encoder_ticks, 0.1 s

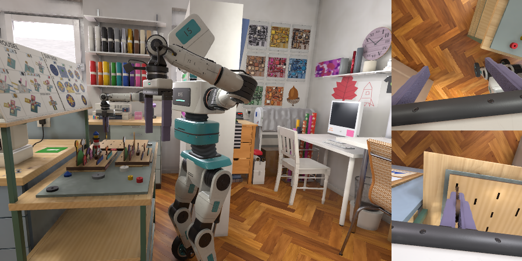R joints 80 71 -80 42 -93 88 -96, 418 -695 108, 1 0 -100, -91 40 -1, 6. L joints 107 65 -84 87 96 -111 24, 456 420 289, 0 0 -100, 0 -100 0, 128. Torso joints 389. Base. Camera 712 1050 416, -53 -83 -17, -85 53 4
2959,2861,1142,2526,992,3050,958,6,3260,2788,1089,3040,3144,785,2317,128,389,0,0,2048

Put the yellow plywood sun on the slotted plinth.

2952,2922,1149,2718,997,3063,1088,0,3260,2788,1089,3040,3144,785,2317,128,389,0,0,2048
